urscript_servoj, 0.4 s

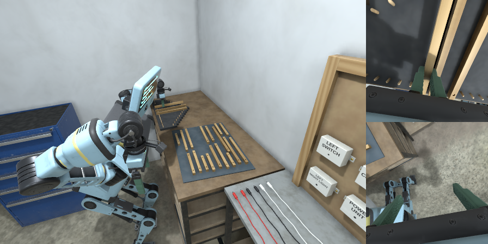R joints 66 138 1 110 144 -105 15, 272 -418 284, 0 0 -100, 0 -100 0, 110. L joints 108 117 -64 99 100 -99 -3, 250 669 58, 0 0 -100, 22 -98 0, 14. Torso joints 273. Base. Camera 429 -890 759, -1 87 -50, 100 -4 -8
servoj([1.1484, 2.4071, 0.0160, 1.9245, 2.5113, -1.8352, 0.2564]) # right
rq_move(0) # right
servoj([1.8866, 2.0494, -1.1094, 1.7326, 1.7386, -1.7360, -0.0520]) # left
rq_move(223) # left
set_torso([0.273])
set_base([0.000, 0.000, 0.0000])

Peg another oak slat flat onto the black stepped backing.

servoj([1.8870, 2.0523, -1.1203, 1.7338, 1.7376, -1.7251, -0.0554]) # left
rq_move(255) # left
set_base([0.000, 0.000, 0.0001])
